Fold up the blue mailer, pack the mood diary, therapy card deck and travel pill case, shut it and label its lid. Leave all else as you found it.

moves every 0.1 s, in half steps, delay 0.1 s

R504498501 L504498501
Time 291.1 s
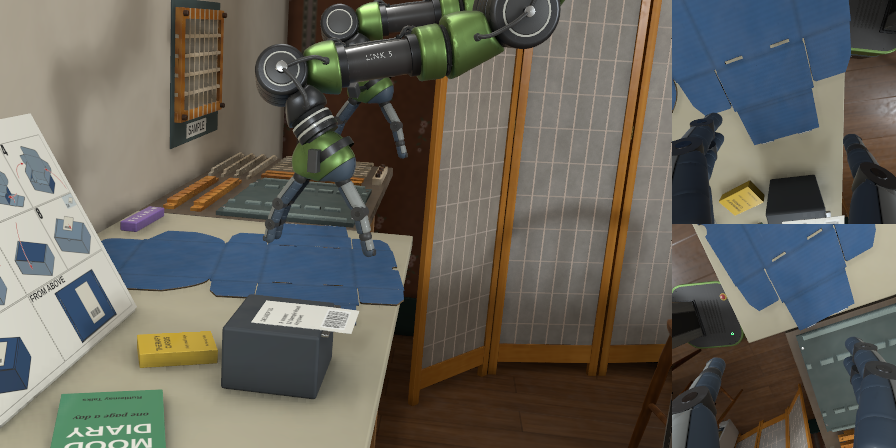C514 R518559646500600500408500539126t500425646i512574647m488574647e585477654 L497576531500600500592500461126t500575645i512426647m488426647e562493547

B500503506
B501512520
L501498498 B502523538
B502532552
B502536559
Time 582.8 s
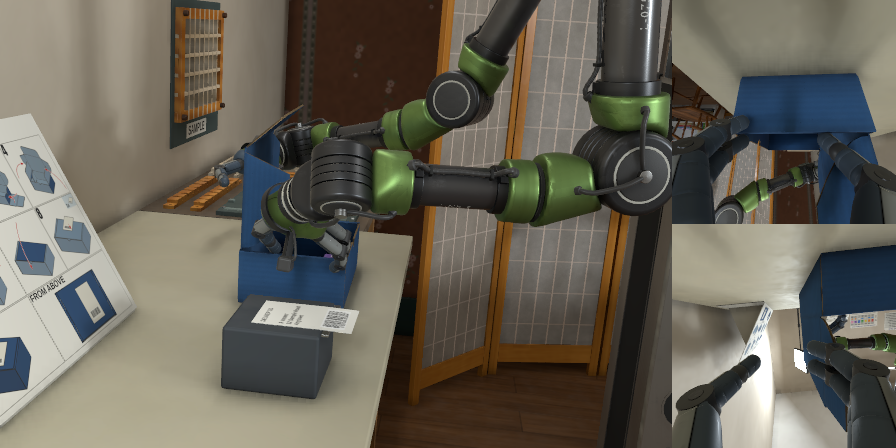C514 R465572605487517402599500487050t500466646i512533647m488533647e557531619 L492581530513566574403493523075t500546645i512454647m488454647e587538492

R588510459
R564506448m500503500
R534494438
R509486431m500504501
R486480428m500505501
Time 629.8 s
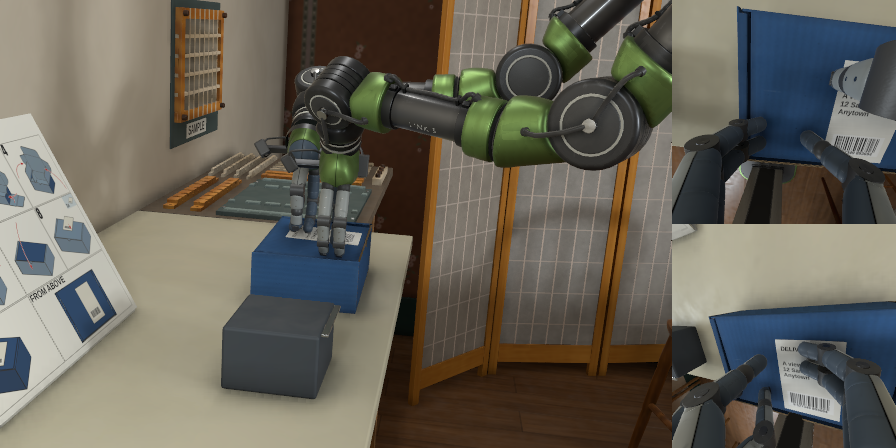C514 R488577561495594467512533593034t500473645i512523645m488524645e576517576 L502579542499600499513501599037t500527645i512473646m488473647e574524480

R492510497i500509503
Rm500507502
Ri500510503
Rm500507502 Lt500503501
Ri500511503m500508503
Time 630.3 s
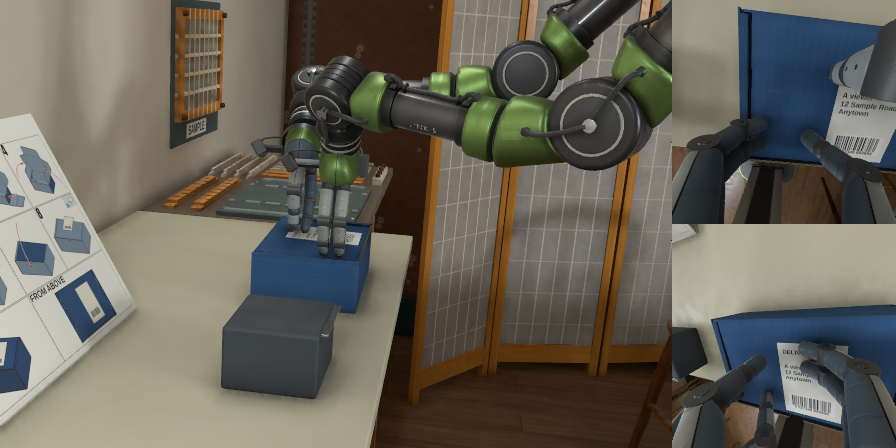C514 R487577560495594467512533593035t500473645i512524646m488525646e574516576 L502579542499600499513501599037t500527646i512474647m488473647e574524480

Ri500512503
Rm500508503
R498508499t500498500i500515503m500511502 Lt500504501
R500500500i500515503m500511502
R500492500i500516502m500512502
R502486501i500515502
R506488505510500497500 Li500499500
R510494513528502497500i500507501m500502500
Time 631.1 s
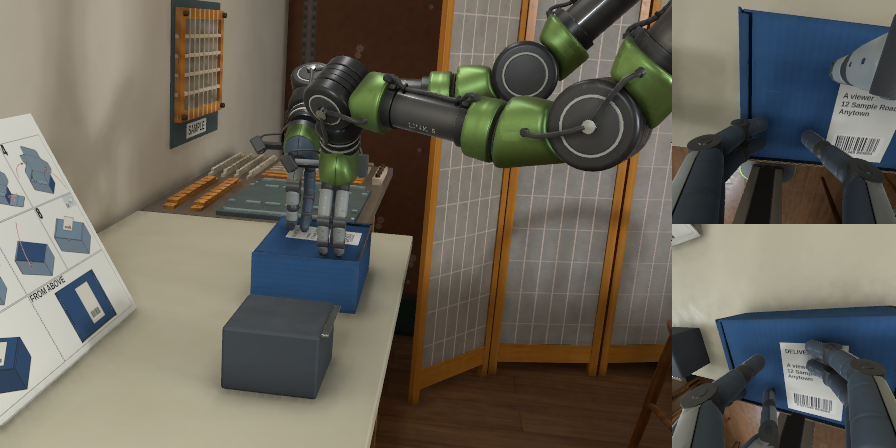C514 R487575560496594467512533593047t500471645i512535648m488535648e575516576 L502579542499600499513501599037t500527646i512474647m488473647e574524480

R515502520548502494500i500501500m500494499 L502512497498500499500
R519508525558502494500i500491498m500492498 Lt500504501
R517512521552500495500i500489498
R510516513534500496500 L502512497
R505518507i500495499 Lt500504501
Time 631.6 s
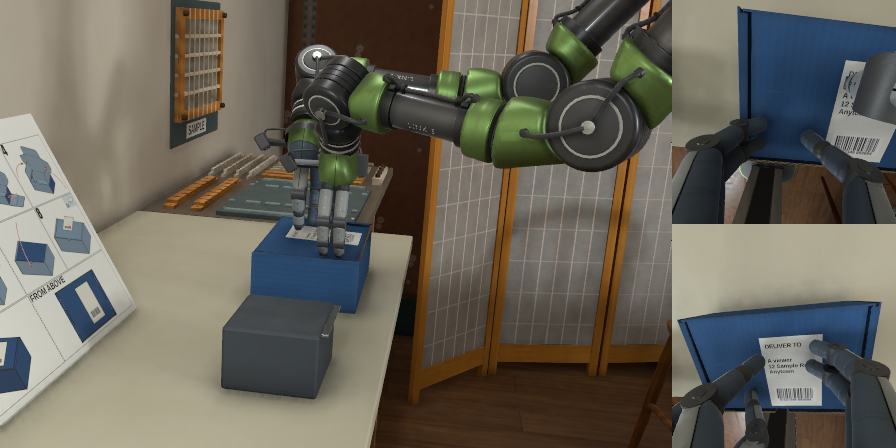C514 R490577565499600498514502599043t500471645i512532647m488529647e579520570 L502579542499600500513500599037t500527645i512474646m488473647e574524480

R500518503
R500518500
R500518500
R502520501 Lt500505501
R502520501t500499501
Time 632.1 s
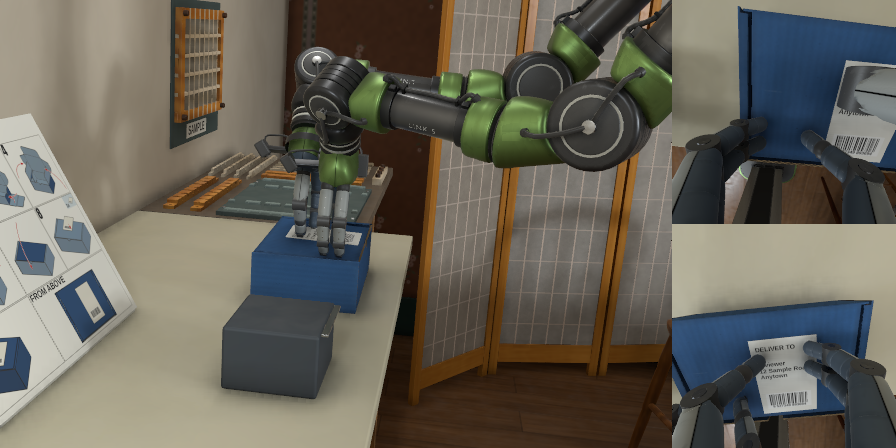C514 R490579565500600502514498599040t500471645i512529646m488529647e578520570 L502579542499600500513500599037t500527645i512474646m488473647e574524480

hold
R499520502t500501501i500498500m500498500 Li500498500
R496520502t500505499i500495499m500495499
R493520502t500508499i500493499m500492499
R493520502 Lt500504501i500498501
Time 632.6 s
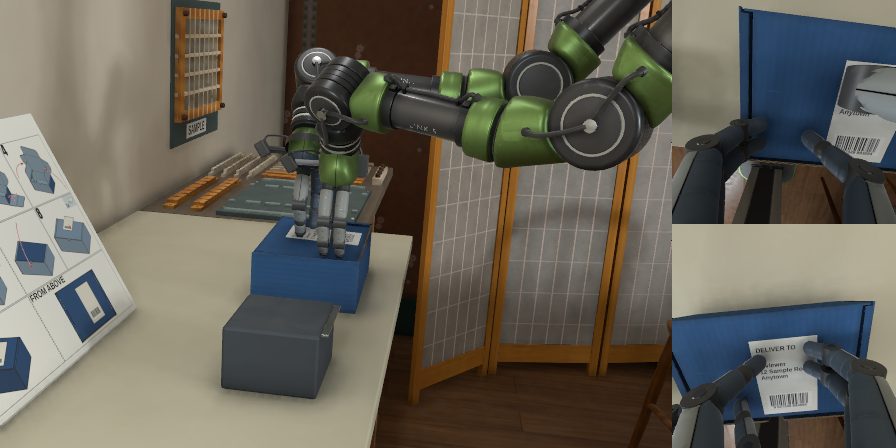C514 R490579565499600501514499599035t500474644i512527645m488526646e577519570 L502579541499600500513500599038t500528645i512474646m488473647e574524480

R493518502t500505500m500496500
R495518503t500501501i500499501m500499500
R495518503t500498501i500500501m500502500
R495518503t500496501i500502501
Rt500496502m500504501
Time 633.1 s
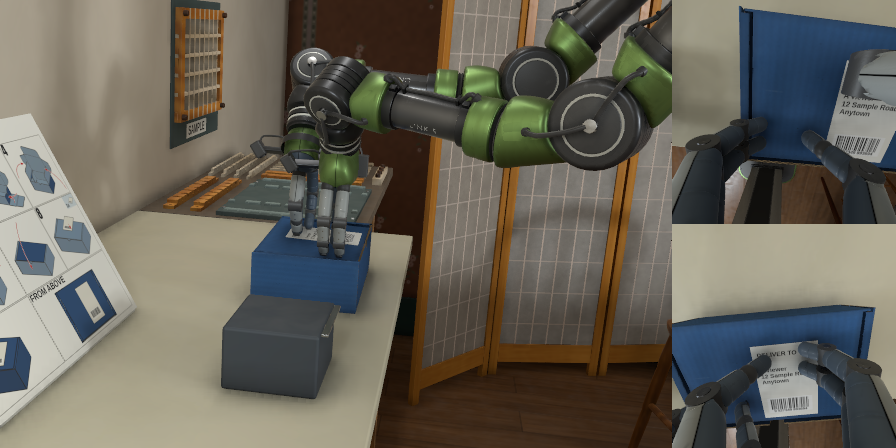C514 R488579566500600502514499599028t500478643i512523645m488523645e576518570 L502579541499600500513500599038t500528645i512474646m488474647e574524480

Rt500495502i500504501
hold
Rt500494502i500504502m500504501
hold
R500516503i500505502
R500506503t500483505i500515504m500514504
R502496501t500467506i500535505m500534505 Li500497501
R502486501t500451502i500544502m500542502
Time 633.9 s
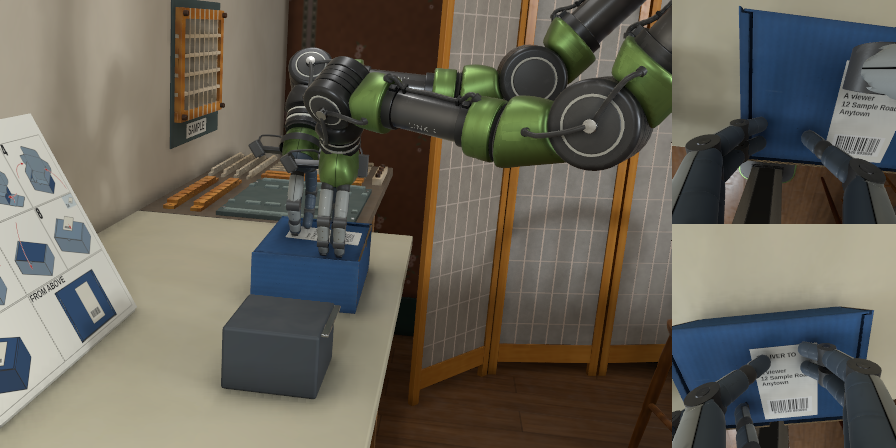C514 R488579566499600502514498599039t500473645i512529647m488530647e575517570 L502579541499600500513500599038t500528645i512474646m488474647e574524480

R504482501t500455498i500537498m500536498
R508474509t500467494i500523496m500523496 Lt500504502
R514468518t500488496m500511497
R517468526t500499500
R521472529 Li500498501
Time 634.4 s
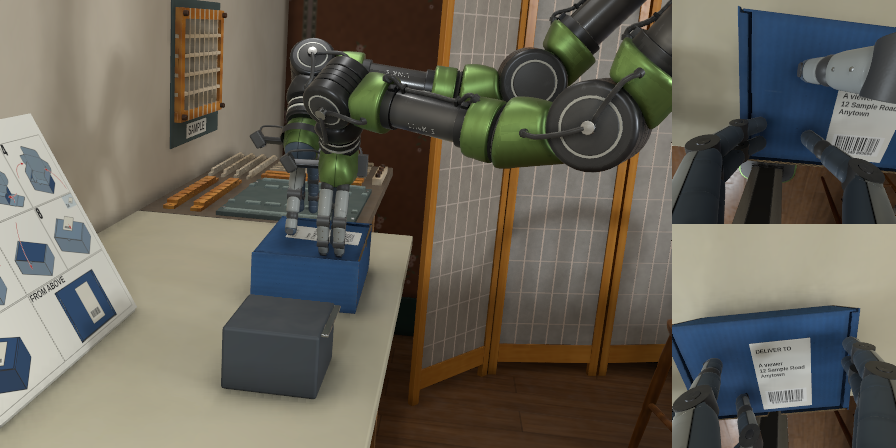C514 R489574568500600502514498599126t500421644i512573647m488573647e577519571 L502579542499600500513500599037t500527646i512473647m488474647e574524480

R528482529497500500500
R537494527
R542502528494500501500t500501500 Lt500505501
R546506526494500501500 Li500499501
R545506527494500501500
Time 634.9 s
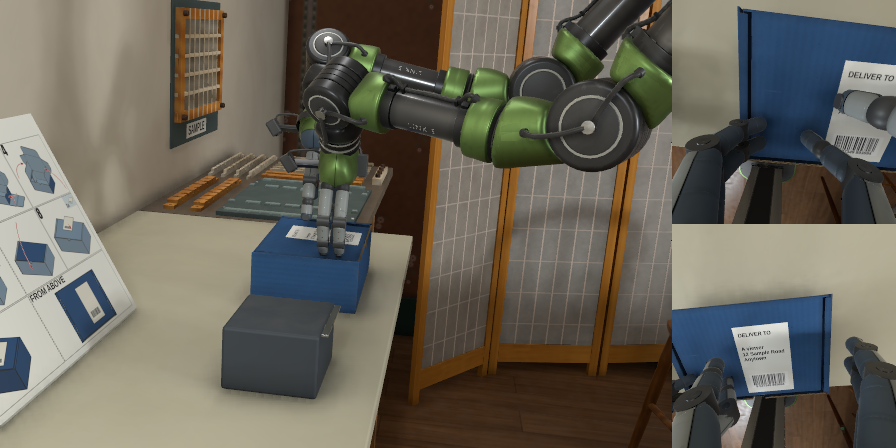C514 R496571574499600500514500599126t500425646i512574647m488574647e584523573 L502579542499600500513500599037t500527646i512473647m488474647e574524480

R546508526494500501500 Lt500505501
R545506527494500501500
R546508529493500499500 Lt500505501
R546508526
R544508525496500499500
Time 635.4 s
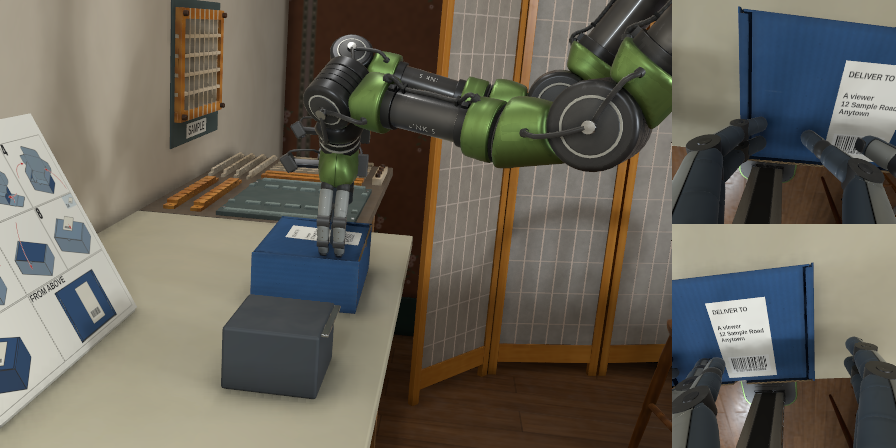C514 R505573579499600495514505599126t500425646i512574647m488574647e592527575 L502579542499600500513501599037t500528646i512473647m488474647e574524480

R538508517497500500500
R531510509
R526512500498500499500
R522512497
R521512496
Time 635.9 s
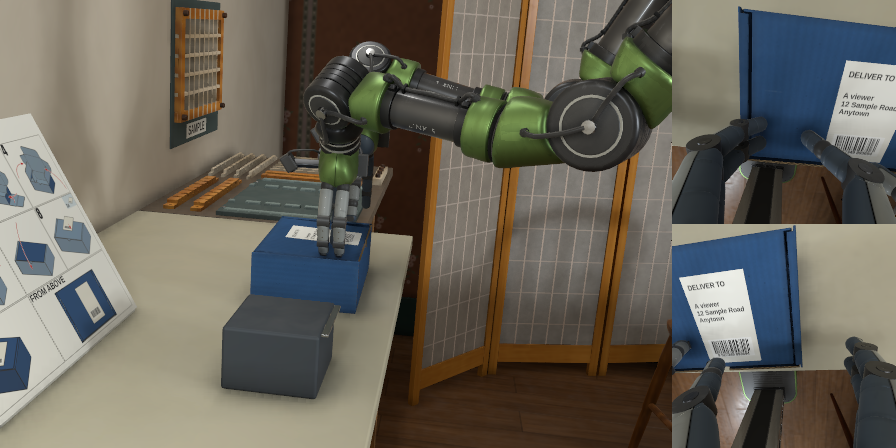C514 R512575582499600493514507599126t500425646i512574647m488574647e597530575 L502579542499600499513501599037t500527646i512473647m488474647e574524480

R521512496
R521512496
R520512498
R516510500
R508504499 Lt500506501
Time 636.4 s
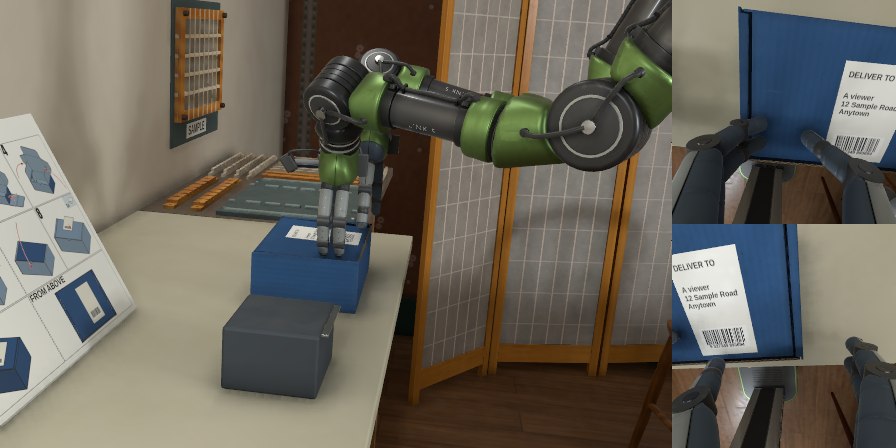C514 R517577581499600493514507599126t500425646i512574647m488574647e601532574 L502579542499600499513501599037t500527646i512473647m488474647e574524480

hold
R501500498
Li500498500
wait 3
R499502502
hold
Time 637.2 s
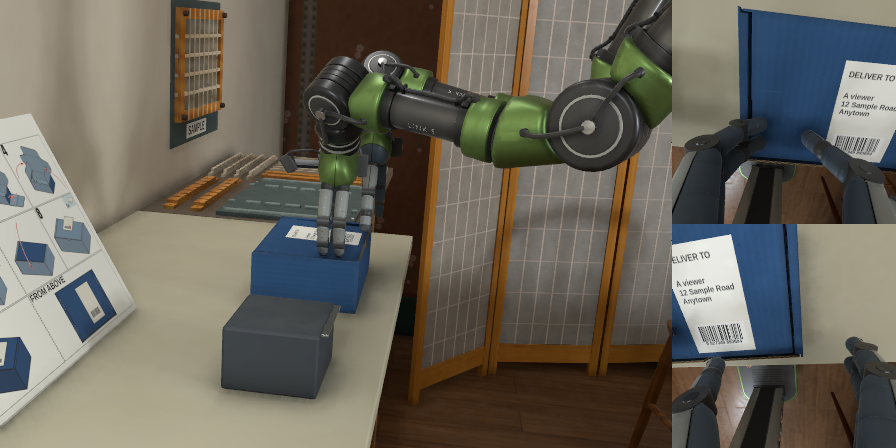C514 R517578581499600493514507599126t500425646i512574647m488574647e601532574 L502579542499600500513500599037t500528645i512473646m488474647e574524480

hold
Li500499501
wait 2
R500508500
R500516500
R500520500
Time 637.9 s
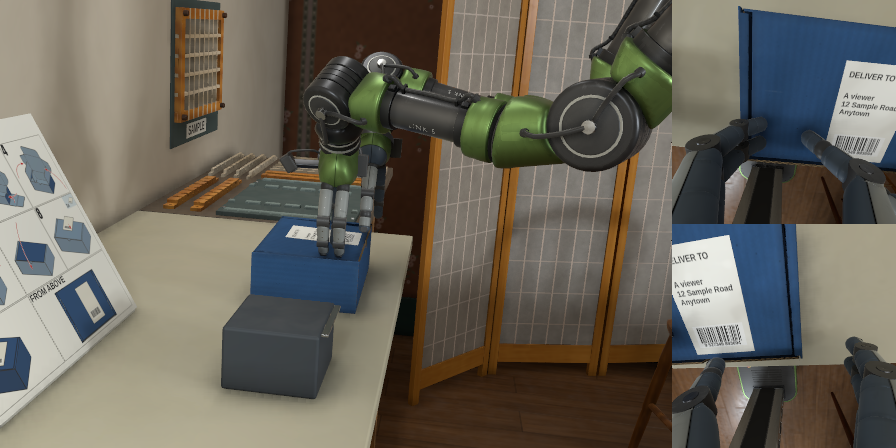C514 R517579581499600493514507599126t500425646i512574647m488574647e601532574 L502579542499600500513501599038t500528645i512473646m488474647e574524480

R500518500
R500514500
R500512500
hold
Li500498501
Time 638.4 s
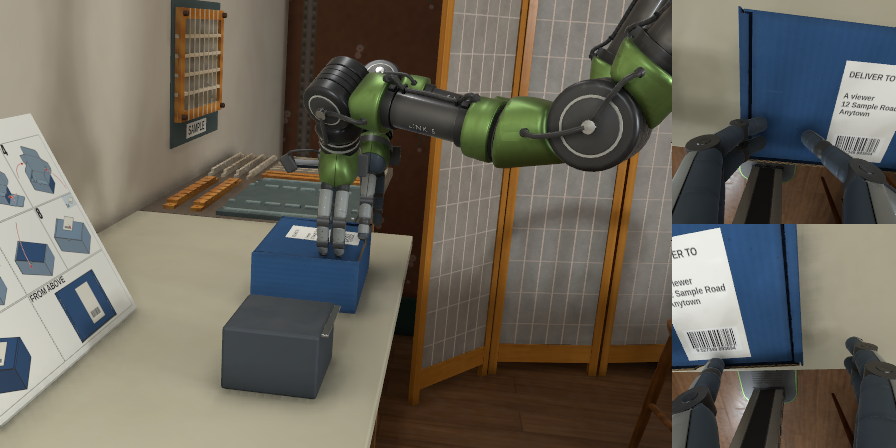C514 R517582581499600493514507599126t500424645i512574647m488574647e601532574 L502579542499600500513501599038t500528645i512474646m488474647e574524480

R500504500
R498504499
R496504499
R494504498t500502501
R493504499
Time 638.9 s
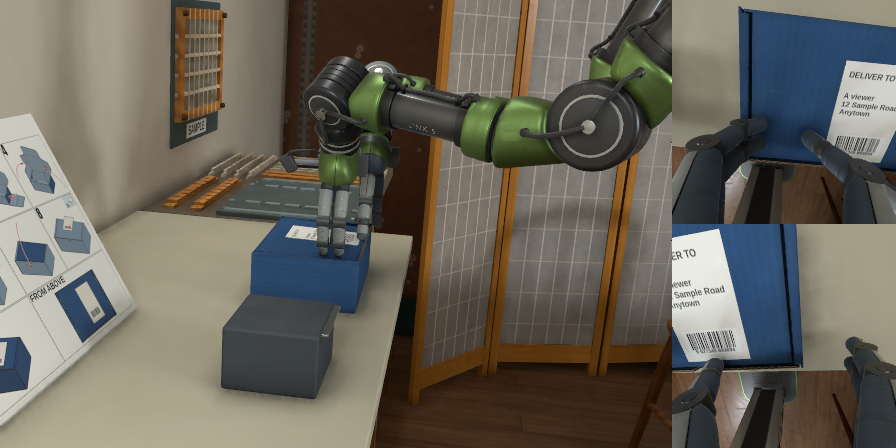C514 R516582581499600492514508599126t500424645i512574647m488574647e601532574 L502579542499600500513501599038t500528645i512473646m488474647e574524480

R493502499t500503501
R492502501
R492502501 Lt500505502
R492502501t500503501
R493504499
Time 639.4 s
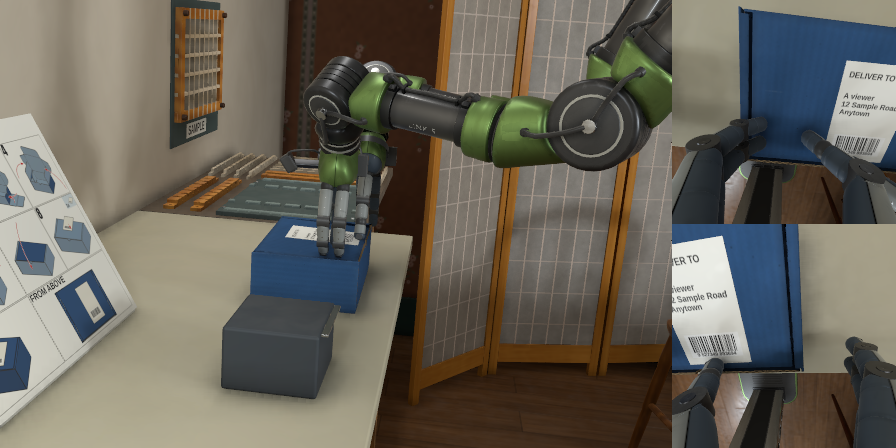C514 R515582581499600492513508599126t500424645i512574647m488574647e599531575 L502579542499600500513500599037t500528646i512473647m488474647e574524480

R493504499 Li500498501
R493504499t500504502
R494502501
hold
hold
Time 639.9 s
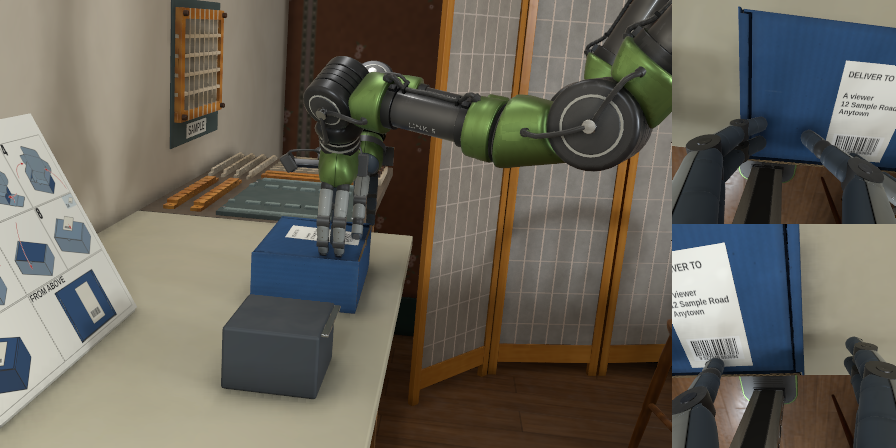C514 R514582581499600492513508599126t500424645i512574647m488574647e598531575 L502579542499600500513500599037t500528646i512473647m488474647e574524480

hold
R499488502 Lt500506501
R493472502
R461468505
R425472508t500499500
R397486511t500498499
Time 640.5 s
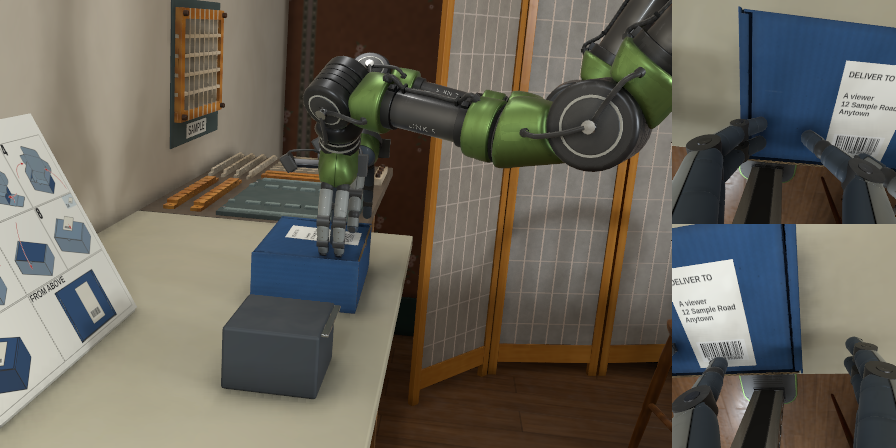C514 R509578582499600493514507599126t500427647i512574647m488574647e593528576 L502579542499600500513500599038t500528646i512474647m488474647e574524480

R393500513
R421512509
R458522505
R486524502t500499500 L504514498
R497522500 L504516498
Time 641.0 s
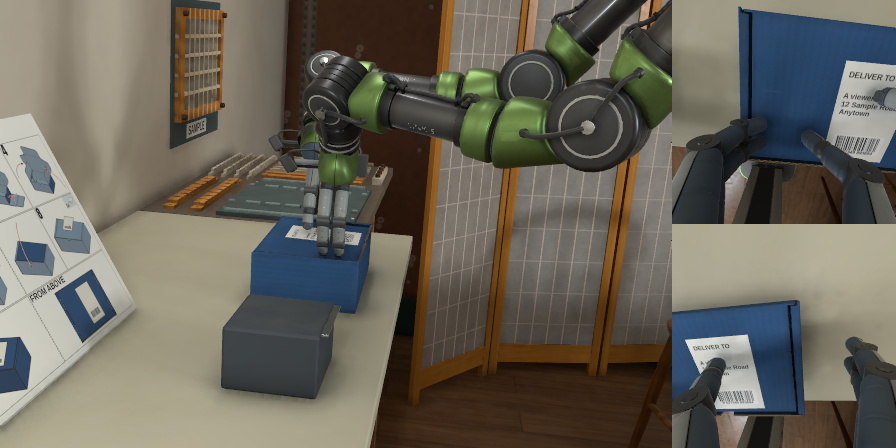C514 R494580584500600493514507599126t500425646i512574647m488574647e579519580 L502579542499600500513501599037t500528646i512473647m488474647e574524480

R500520500 L504518498
R501520498 L504520498
Rt500501500
R500516497 Lt500506501
Rt500503501 L502520497
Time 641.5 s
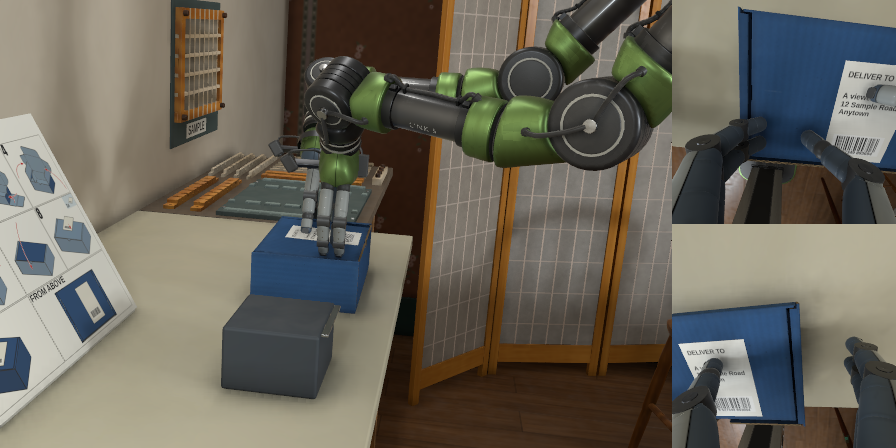C514 R494582585498600491514509599126t500423645i512574647m488574647e579518580 L502579542499600500513501599037t500527645i512473647m488474647e574524480

R497514498
R494512498t500504502 Li500499501
R492512497
R491512498t500505502
R490512497
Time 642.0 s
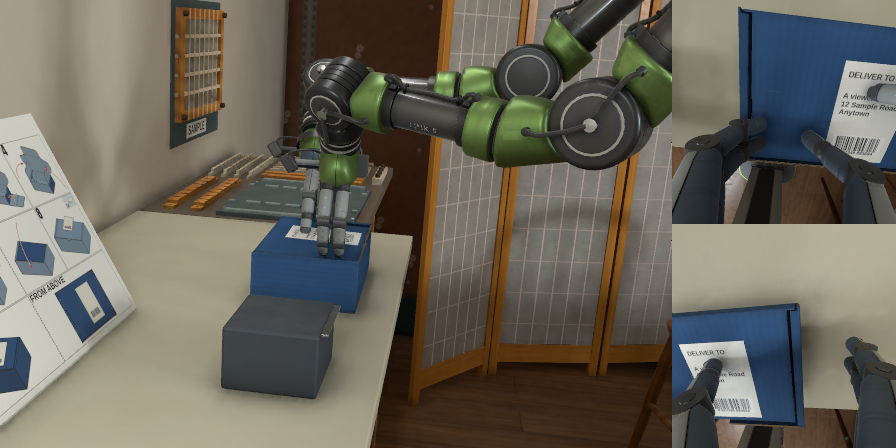C514 R493582585499600490513510599126t500423645i512574647m488574647e577517581 L502579542499600500513501599037t500528645i512473646m488474647e574524480

R488512499t500506502
R488512499
R488512499t500506503
R490512500t500507503
R490512500
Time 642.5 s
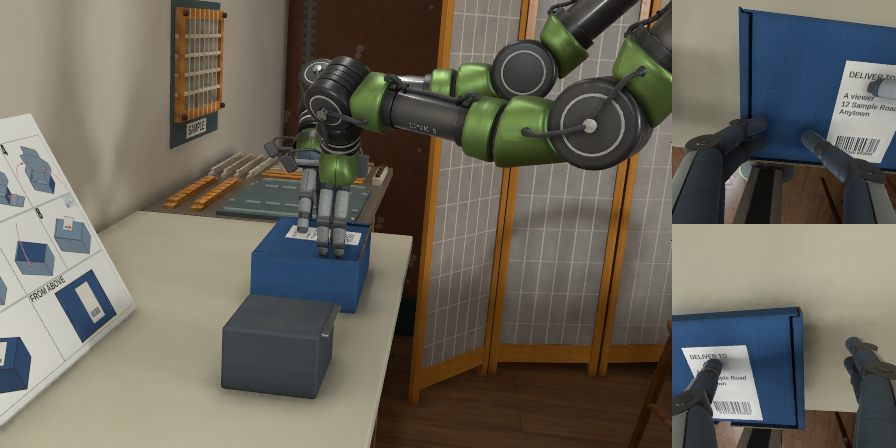C514 R492582585499599490512510599126t500423644i512574647m488574647e575515581 L502579542499600500513501599038t500528645i512473646m488474647e574524480

R490512500
Rt500508504 Lt500506502
R492512501
Rt500509504
R494512501
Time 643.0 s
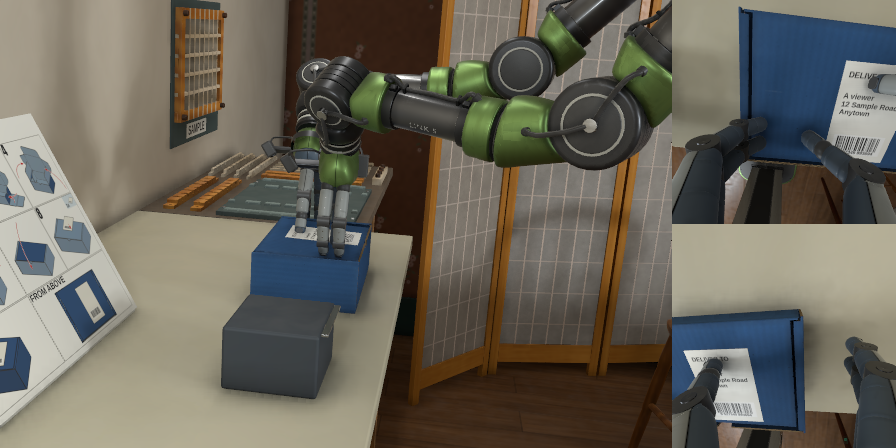C514 R491582585499599490512510599126t500423645i512574647m488574647e574514582 L502579542499600500513500599038t500528645i512473646m488474647e574524480

Rt500510504
Rt500510504
R497508500t500510504
R500500500t500511504
R502486501 L504512498
R502470501 L504500498
R509454517506504502500 L504486498t500505502
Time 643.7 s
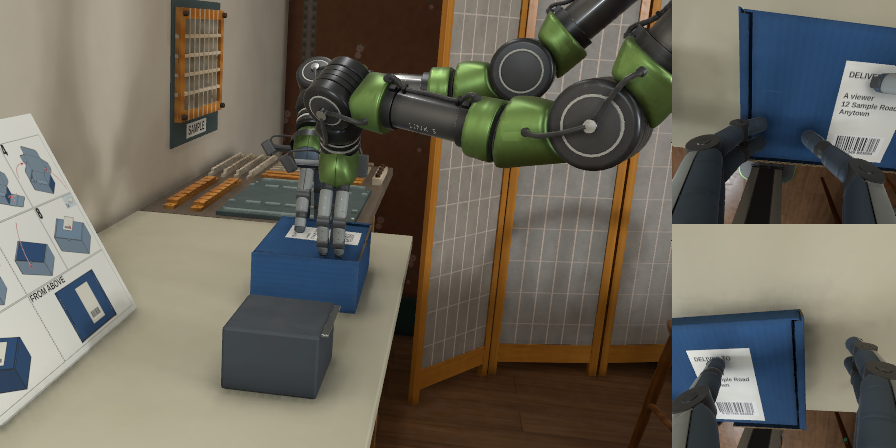C514 R491580585499600491513509599126t500429647i512574647m488574647e576516581 L502579541499600500513500599038t500528646i512474646m488474647e574524480

R524442544505502509500t500501500 L503472500
R537436572503502515500t500494498 L502468514
R548438588502500520500t500492497 L497474543t500497499i500501499
R550444595503500522500 L494488569t500495498
R549454599504500524500 L488496587
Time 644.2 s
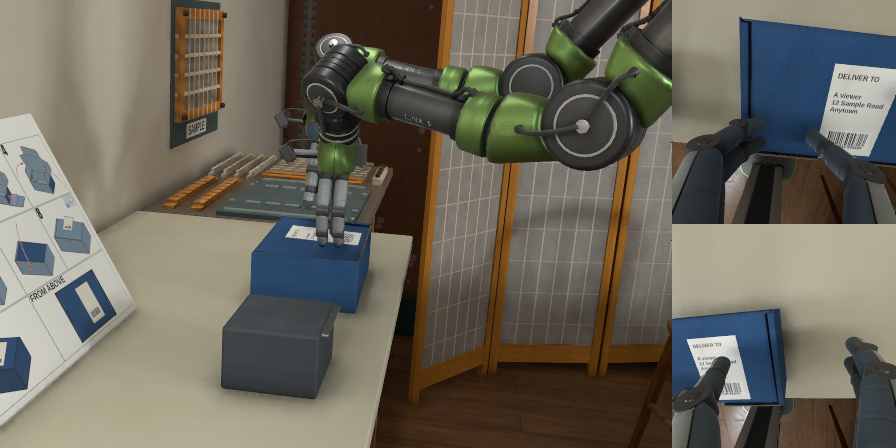C514 R496569596490599494514507599126t500428647i512574647m488574647e585522584 L502575545500600499513501599041t500531647i512473647m488474647e572521483

R549464602503500525500t500498499 L485500590
R551468604503500525500 L484500592
R543472585503500522500 L488504574
R530482552 L495512545
L502522517
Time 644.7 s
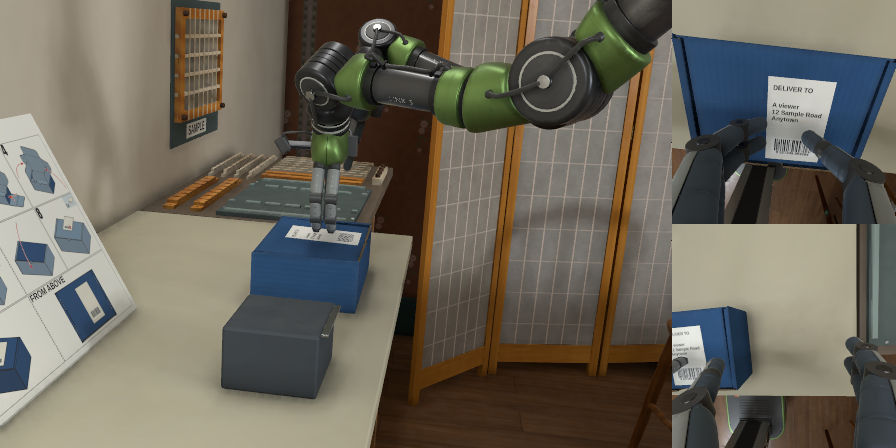C514 R506562617473596496512507599126t500425645i512574647m488574647e595526589 L499576563500600498513502599038t500528645i512473646m488474647e565510495

L502528501
L500524497
L500516497
L501504496
L502486494
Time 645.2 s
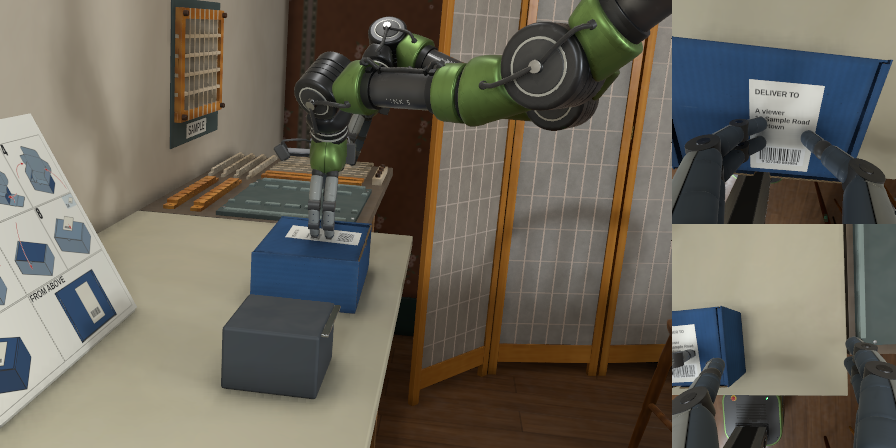C514 R507561618472596497512507599126t500425645i512574647m488574647e595526589 L499579565500600499513501599037t500527645i512473646m488474647e564509495

L521478493
R500498497 L556478490
L573496488
L559518490
L531528493
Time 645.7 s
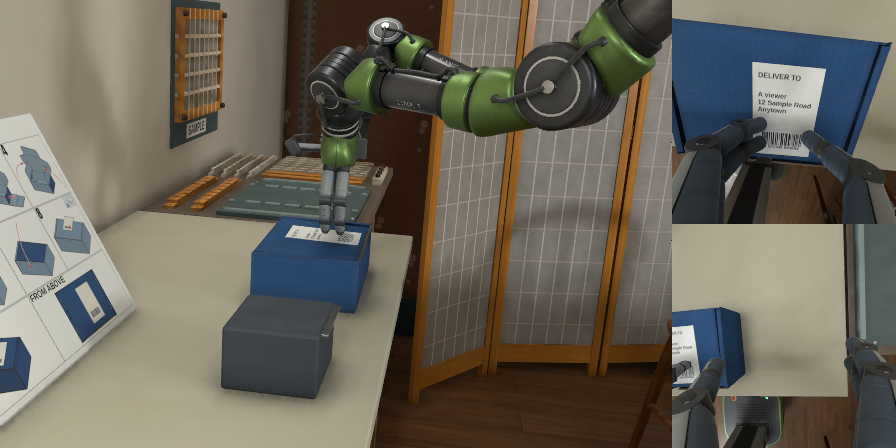C514 R506561618472596497512507599126t500425645i512574647m488574647e595526589 L506577564500600499513501599038t500528645i512473646m488474647e572518491

L508524496
L501514498
hold
L501500496
L501478496
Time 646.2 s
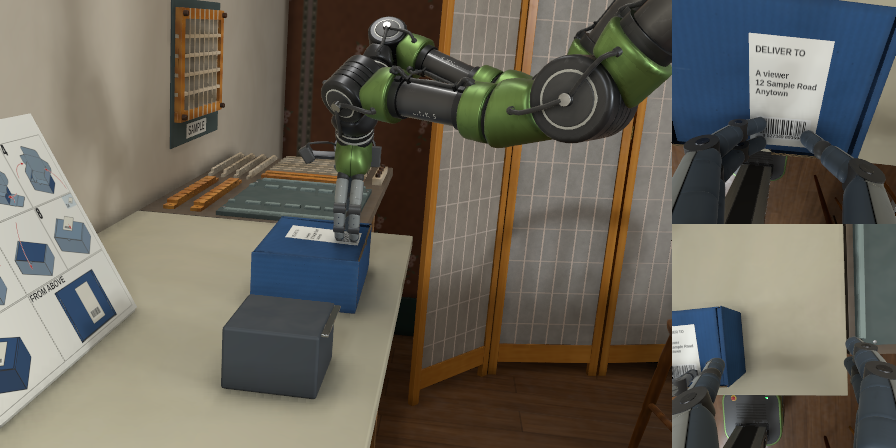C514 R507561618472596497512507599126t500425645i512574647m488574647e595526589 L508579564499600499513501599037t500527645i512473646m488473647e572518491

L501468496t500502501i500501501
L500468497t500501501
hold
Lt500499500
hold
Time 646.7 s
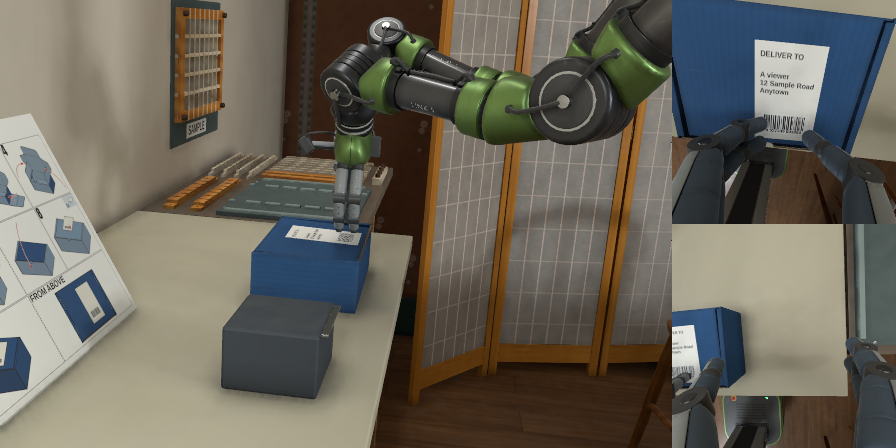C514 R507561618472596497512507599126t500425645i512574647m488574647e595526589 L508575563500600499513501599038t500528646i512474647m488473647e573518491

L501498498
hold
hold
R502496497
hold
hold
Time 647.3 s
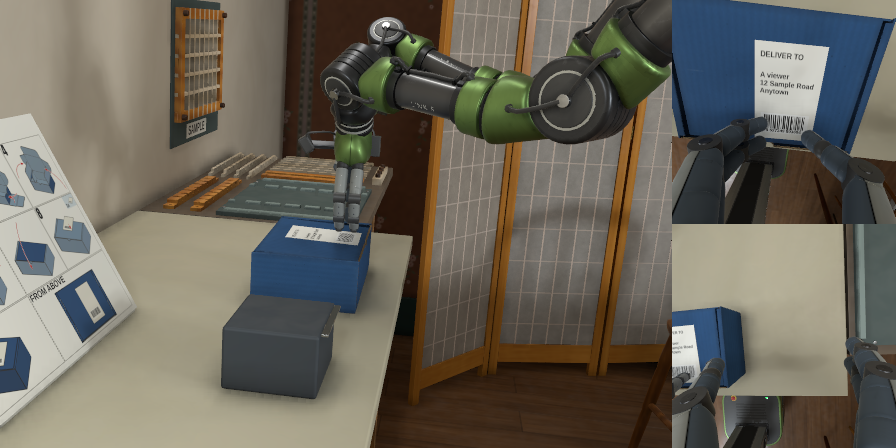C514 R506561618472596497512507599126t500425645i512574647m488574647e595526589 L508575563500600499513501599037t500528646i512474647m488473647e572518491

hold
R502498497 L501464483t500504500i500496500m500496500
L497434465t500512500i500488500m500488500
L492420430t500520500i500480500m500480500
L488430399t500525500i500474500m500475500
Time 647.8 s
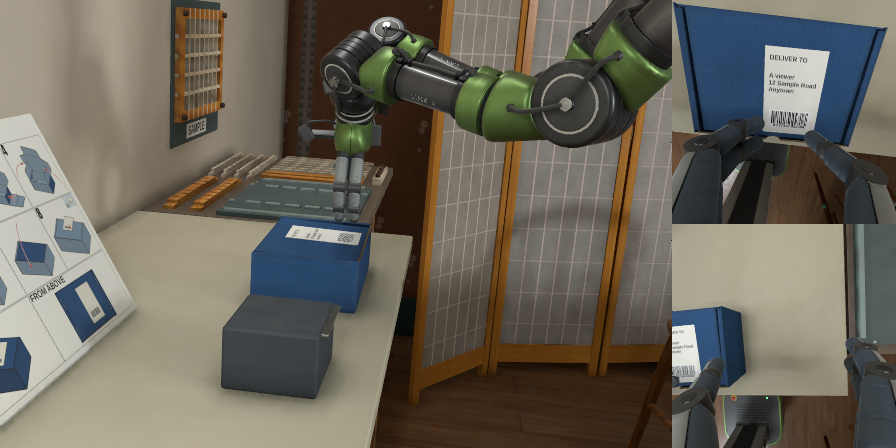C514 R507561618472596497512507599126t500425645i512574647m488574647e595526589 L507567559499600499513501599056t500538646i512464647m488464647e573520488

L482440377t500523500i500476500m500477500
L481446368i500484499
L481452366
L481460363
L480472360
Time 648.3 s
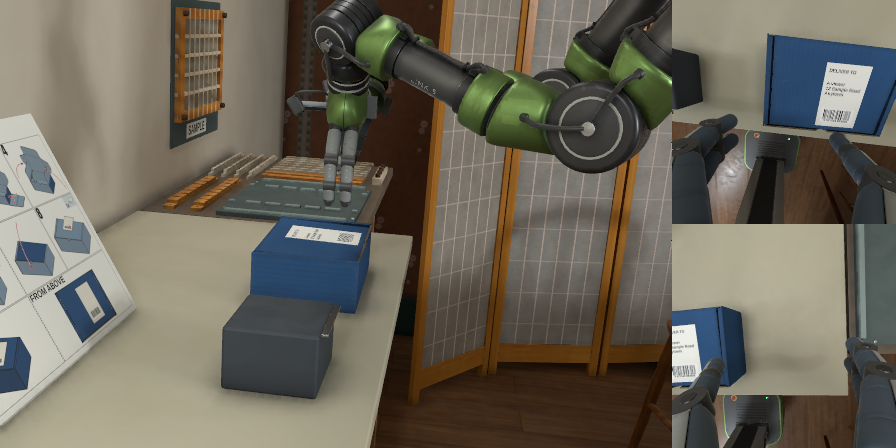C514 R507561618472596497512507599126t500425645i512574647m488574647e595526589 L503557533499600499513501599102t500560646i512441647m488442647e574525476

L481480358
L481488358
L480490357
L480490357
L482490364
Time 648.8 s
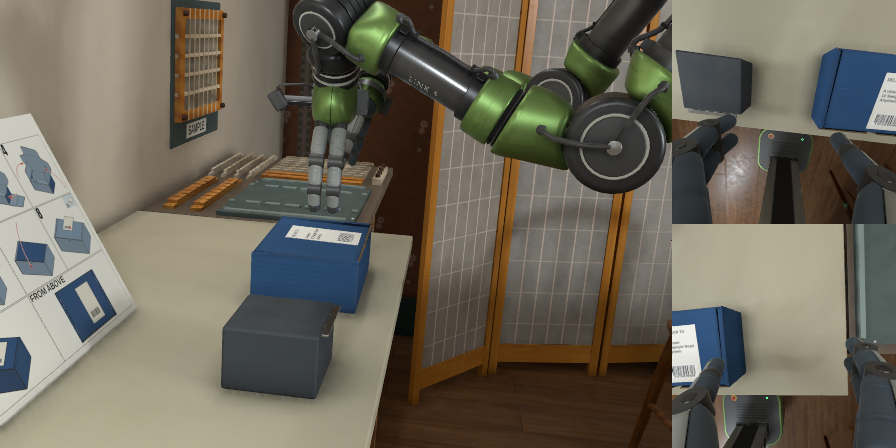C514 R507561618472596497512507599126t500425645i512574647m488574647e595526589 L498553504500600499513501599102t500560646i512441647m488442647e574527465

L488492402
hold
hold
hold
hold
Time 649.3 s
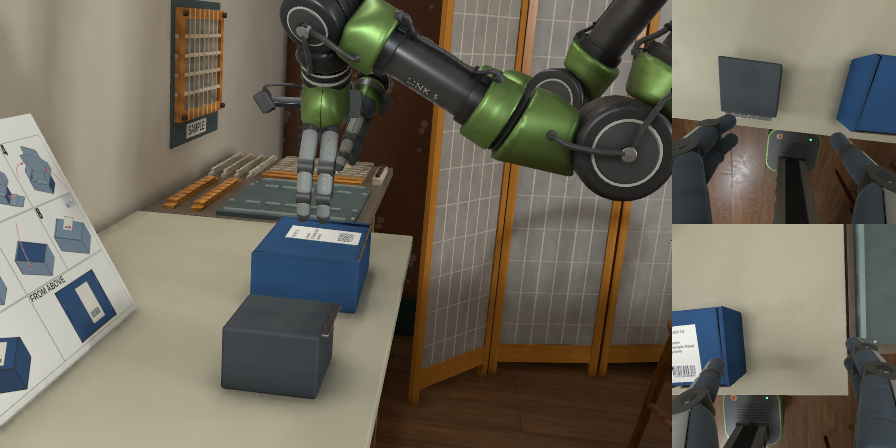C514 R507561618472596497512507599126t500425645i512574647m488574647e595526589 L496553492500600499513501599102t500560646i512441647m488441647e573528461

hold
hold
hold
hold
hold
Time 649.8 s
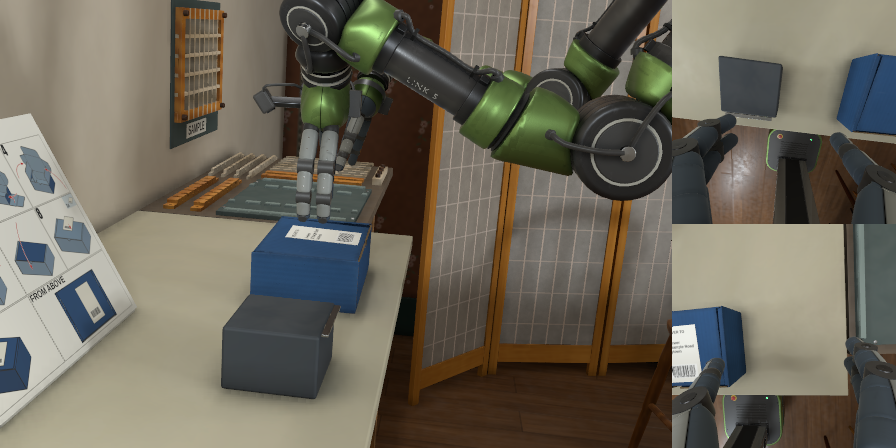C514 R507561618472596497512507599126t500425645i512574647m488574647e595526589 L496553492500600499513501599102t500560646i512441647m488441647e573527461

hold
hold
hold
hold
hold
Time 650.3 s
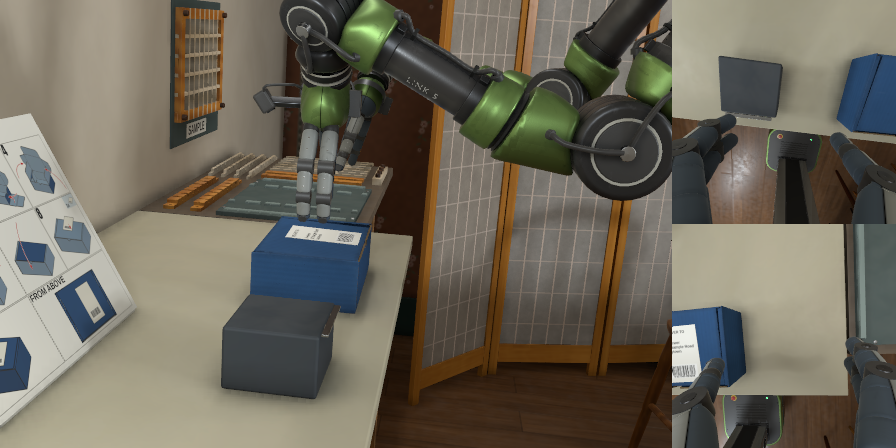C514 R507561618472596497512507599126t500425645i512574647m488574647e595526589 L496553492500600499513501599102t500560646i512441647m488441647e573527461

done
